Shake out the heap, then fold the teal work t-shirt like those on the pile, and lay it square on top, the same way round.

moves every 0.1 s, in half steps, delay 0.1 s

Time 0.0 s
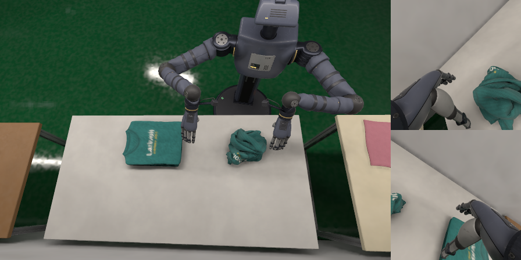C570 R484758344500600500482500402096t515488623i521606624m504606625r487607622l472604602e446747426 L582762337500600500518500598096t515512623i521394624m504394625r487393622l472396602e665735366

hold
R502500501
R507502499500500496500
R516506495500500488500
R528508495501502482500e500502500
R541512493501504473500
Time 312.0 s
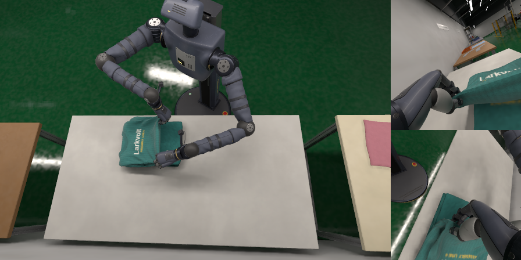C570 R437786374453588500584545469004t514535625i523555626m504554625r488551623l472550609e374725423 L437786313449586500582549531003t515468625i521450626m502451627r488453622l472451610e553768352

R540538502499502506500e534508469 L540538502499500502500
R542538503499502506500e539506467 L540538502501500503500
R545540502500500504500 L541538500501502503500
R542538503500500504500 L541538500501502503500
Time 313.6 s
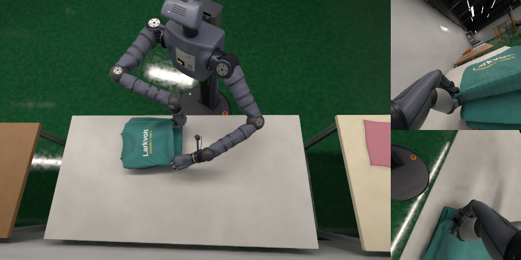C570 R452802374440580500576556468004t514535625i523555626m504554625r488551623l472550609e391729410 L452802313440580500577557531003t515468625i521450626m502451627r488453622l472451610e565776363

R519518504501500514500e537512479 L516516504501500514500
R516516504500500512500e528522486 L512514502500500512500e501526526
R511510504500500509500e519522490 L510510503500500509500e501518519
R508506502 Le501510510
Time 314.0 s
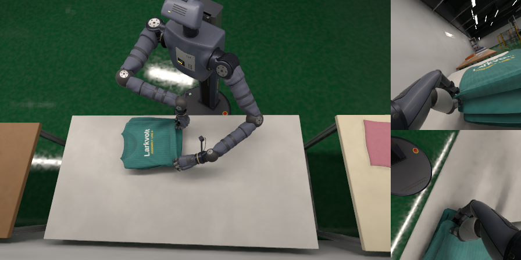C570 R454804374433575500571563469004t514535625i523555626m504554625r488551622l473550609e397733406 L454804313433575500571563531003t515468625i521450626m502450627r488453622l472451610e565782369

L503502502
L502502501500502500500
hold
hold
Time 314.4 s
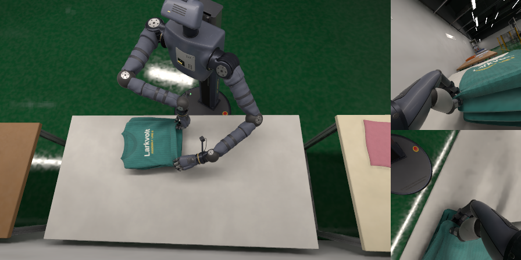C570 R455805374433574500570564469004t514535625i523555626m504554625r488551622l473550609e398733406 L454804313433574500570564531003t515468625i521450626m502450627r488453622l472451610e565783369

hold
hold
L500500500500500500500
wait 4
Rt503524490i498489495m501496497r500499498l499503501 Lt503476491i499512495m502506496r499497500l500497500
Rt502508496i498501498m500505499r500508500l498510501 Lt501491496i500495500m501494498r499489501l499488501
Rt501492499i499513500m500513500r500520501l499517501 Lt500505499i499484500m501483498r499477502l499480501
Rt501488499i499515500m500514500r501514500l501518500 Lt499510500i499482499m501486499r500484500l500481500
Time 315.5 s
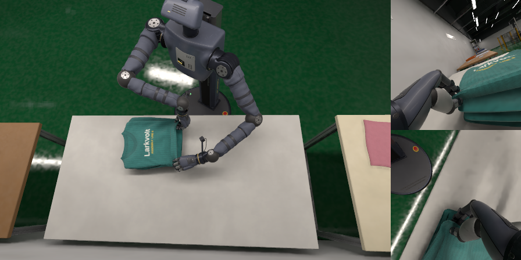C570 R455805374433574500570564469015t515533624i521562625m504564625r487564623l471563610e398733406 L455805313433574500570564531014t515469624i521439626m503439625r486436623l471436611e565783369

Rt501486500i500513500m500512500r501510498l501512499 Lt499512501i499484499m501486500r501492499l501489499
Rt500492500i500510500m500505500r500505499l501506499 Li500492499m501493500r501495498l501494499
Rt500498501i500509501r499503500 Lt500507501i500498500
Li500501500r500497500
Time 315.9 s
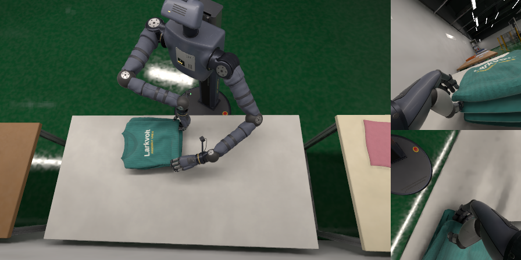C570 R455805375433574500571563469033t515522625i521570624m504571625r487571622l472572609e398733406 L455804313433574500570564531032t515476624i521428625m504429625r487429621l472427610e565782369

Rt500501500i500507501m500499500 Lt500505500
Ri500506501 Li500501500
hold
Ri500506502
Lt501503501
Ri501505501
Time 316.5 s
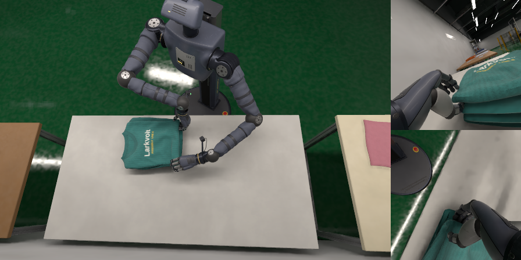C570 R455805375433574500571563469033t515523624i521571626m504570625r487571622l473572609e398733406 L455804313433574500571564531034t515479624i521430625m504429625r487429622l472427610e565782369

Ri501505501 Lt501502501
R504502500 L504500500t500501501
R512502500e505516498 L512500502
R522500498e514532496 L522498501
R531496499e519536495 L531496499t500502500
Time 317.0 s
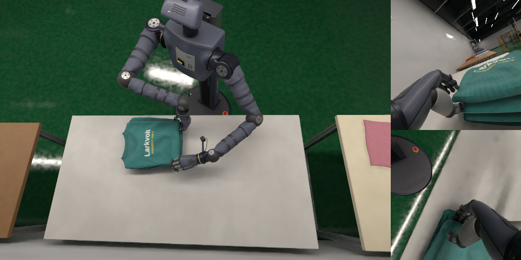C570 R457804374433574500571563468032t515523624i521570626m504570625r487571622l473572609e399736406 L457804314433574500571564531034t515479625i521430625m504429625r487429622l472427610e567782370

R533494498e525532493 L531494497501500498500t500499499
R531490499500498500500i500498499e524534495 L530490501t500498499
R527488501499498497500i500495499e516538500 L527488501499502497500
R524486502499500493500e509524500 L521486503500502496500
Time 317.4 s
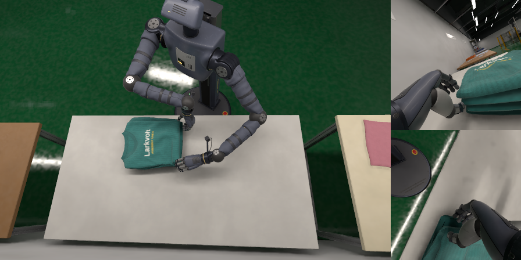C570 R463803374433575500571563469034t515523624i521574626m504570625r487571622l473572609e404744405 L463803314434575500571563531033t515477624i521430625m504429625r487429622l472427610e571779372

R521482503500500491500e504508500 L522482501501500494500
R520478502501500489500 L521480503500500491500
R520474502500500488500 L520474502500500491500
R519472504499500490500e499484497 L519470504499500493500
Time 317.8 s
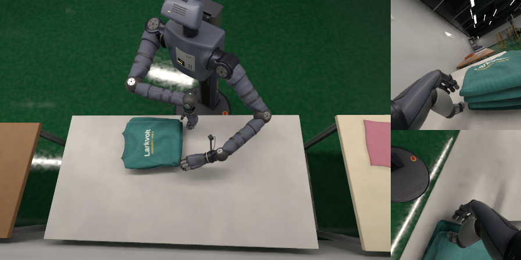C570 R469798375440580500576557469032t515523624i521571626m504570625r487571622l473572609e404745405 L469798314438579501575558531033t515477624i521430625m504429625r487429622l472427610e577772370

R514474503500500491500e497476496 L514472503499500493500
R510478503501500494500 L510478503
R505488503500500496500 L506488501499500497500
R502496501 L502496501
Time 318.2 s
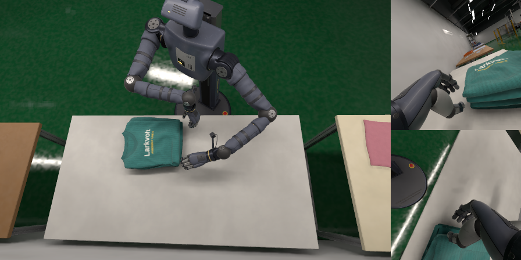C570 R471794375444583500579554469032t515523624i521571626m504570625r487571622l473572609e404742405 L471794315441581501577556531033t515477624i521430625m504429625r487429622l472427610e580766369

hold
hold
hold
hold
R494484506497504496500 L501486503502498497500
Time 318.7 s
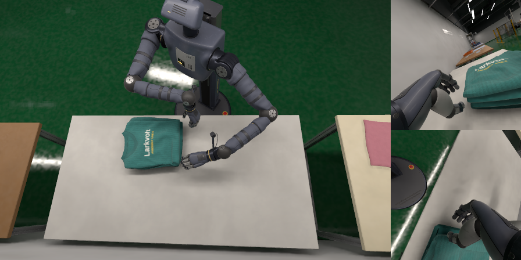C570 R471794375444583500579553469032t515523624i521571626m504570625r487571622l473572609e403742405 L471794315442581500577556530033t515477624i521430625m504429625r487429622l472427610e580766369

R487468511496510491500 L502472505502496492500
R476450519494514483500e448466519 L504456509502496485500
R467440525491518479500e434456527 L505446512504496481500
R462438527491518479500e430470534 L503440511504494481500
